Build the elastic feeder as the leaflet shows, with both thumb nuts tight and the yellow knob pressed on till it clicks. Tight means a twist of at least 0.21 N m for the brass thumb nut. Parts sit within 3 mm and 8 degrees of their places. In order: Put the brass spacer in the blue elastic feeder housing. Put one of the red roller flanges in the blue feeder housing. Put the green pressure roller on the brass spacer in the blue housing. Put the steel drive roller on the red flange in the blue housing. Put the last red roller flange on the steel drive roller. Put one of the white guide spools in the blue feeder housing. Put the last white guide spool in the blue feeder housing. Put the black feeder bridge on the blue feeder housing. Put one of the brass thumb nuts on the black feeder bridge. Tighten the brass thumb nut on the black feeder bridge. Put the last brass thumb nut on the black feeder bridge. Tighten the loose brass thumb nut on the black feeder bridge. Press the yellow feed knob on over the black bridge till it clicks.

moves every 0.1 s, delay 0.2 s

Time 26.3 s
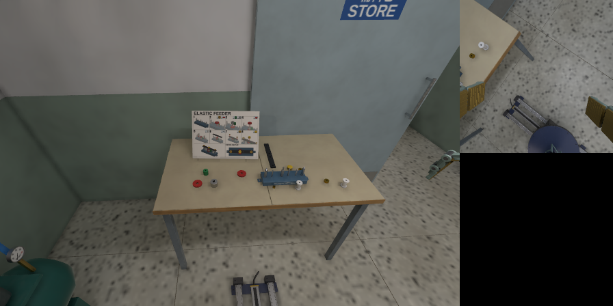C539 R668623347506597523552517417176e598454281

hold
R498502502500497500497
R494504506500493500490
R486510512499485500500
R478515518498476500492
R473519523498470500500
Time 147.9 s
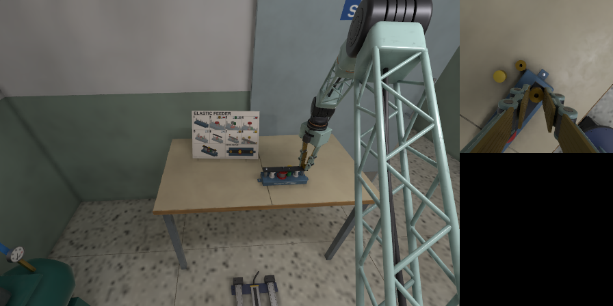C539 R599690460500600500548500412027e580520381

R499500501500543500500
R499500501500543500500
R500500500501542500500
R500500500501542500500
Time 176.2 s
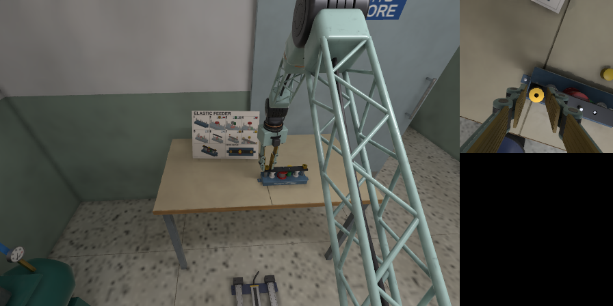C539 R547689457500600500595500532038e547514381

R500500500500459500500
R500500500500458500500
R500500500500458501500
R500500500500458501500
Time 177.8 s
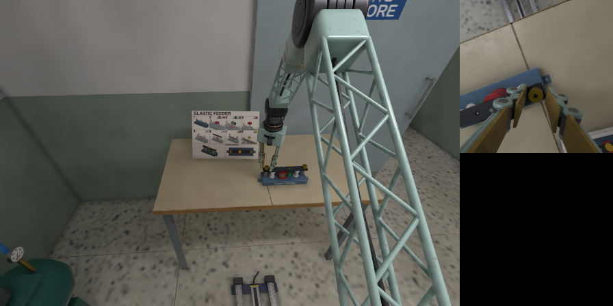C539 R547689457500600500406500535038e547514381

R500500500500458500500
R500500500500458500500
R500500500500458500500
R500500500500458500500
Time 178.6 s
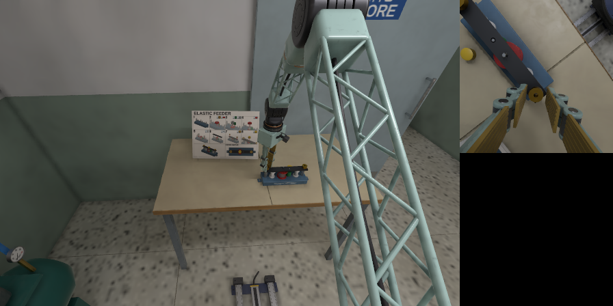C539 R547689457500600500437500422038e547514381

R500500500500458500500
R500500500500458500500
R500500500500458500500
R500500500500458500500
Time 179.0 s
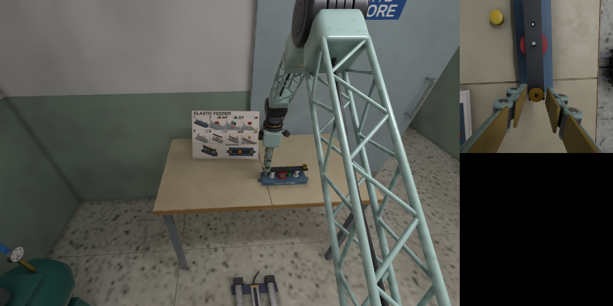C539 R547689457500600500503500400038e547514381

R500500500500458500500
R500500500500458500500
R500500500500460501462
R500500500500473501500
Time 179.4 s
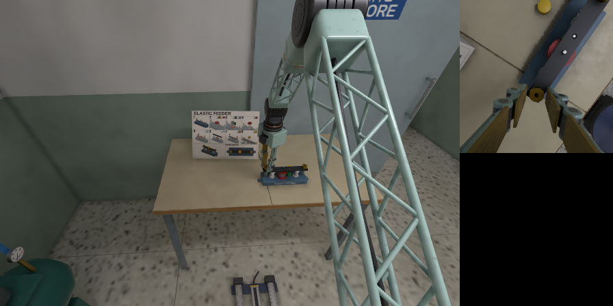C539 R547689457500600500560500420038e547514381

hold
R500500500500499500500
hold
hold
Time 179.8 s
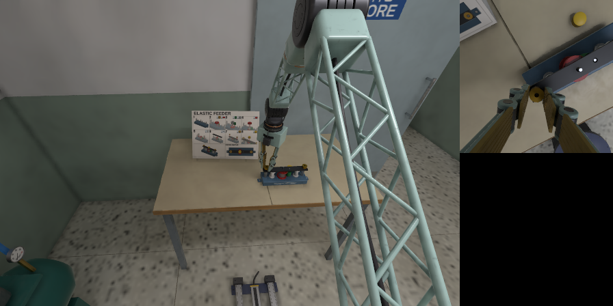C539 R547689457500600500583500444027e547514381

hold
hold
R500500501500518500500
R500500501500535500500
R500500501500542500500
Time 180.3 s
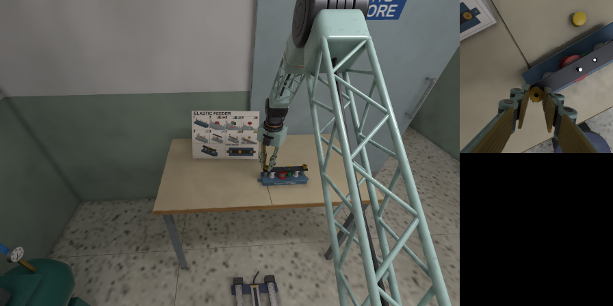C539 R547689457500600500581500442026e547514381

R500500501500543500500
R500500501500543500500
R500500500500543500500
R500500500500543500500
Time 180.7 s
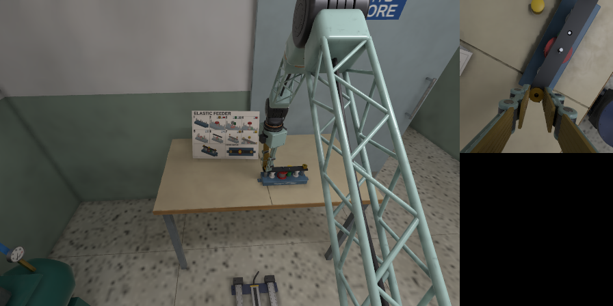C539 R547689457500600500533500405026e547514381

R500500500500542500500
R500500500500542500500
R500500500500542500500
R500500500500542500500
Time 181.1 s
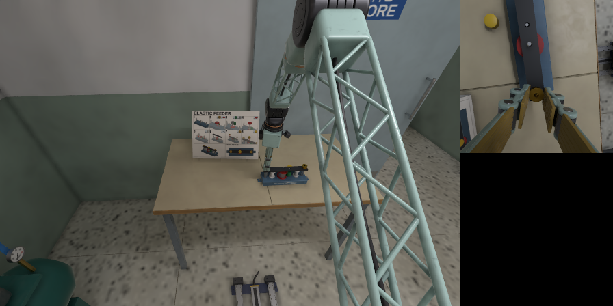C539 R547689457500600500471500404026e547514381

R500500500500542500500
R500500500499543500500
R500500499500543500500
R500500499500542500500
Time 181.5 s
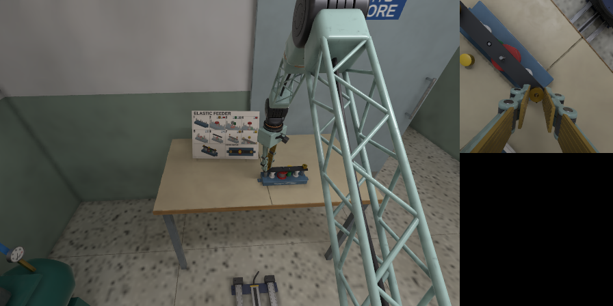C539 R547689457500600500420500439026e547514381

R500500499500542500500
R499500499499542500500
R499500499499542501500
R499500499499543501500
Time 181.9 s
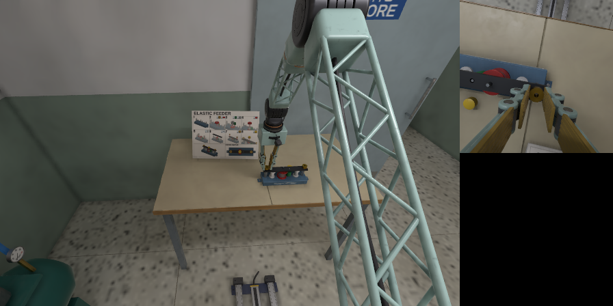C539 R547689457500600501400500498026e547514381

R499500499500542500500
R499500499500542500500
R499500499500542501500
R499500499500542501500
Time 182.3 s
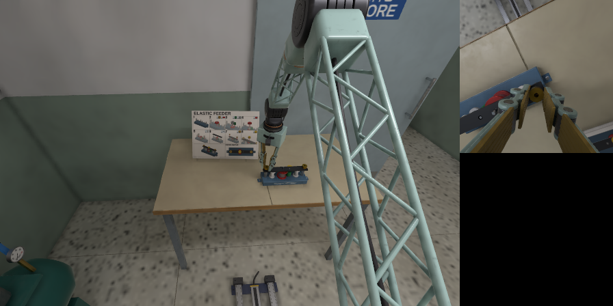C539 R547689457501600501418500557026e547514381

R499500499500542501500
R498500500500543501500
R498500500500543501500
R498500500500542501500
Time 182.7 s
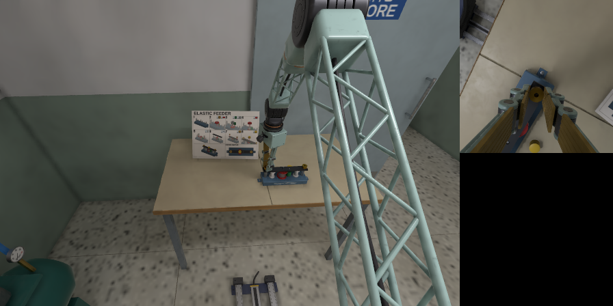C539 R547689457501600500474500597026e547514381

R499500500500542501500
R498500500500542501500
R498500500500542501500
R498500500500542501500
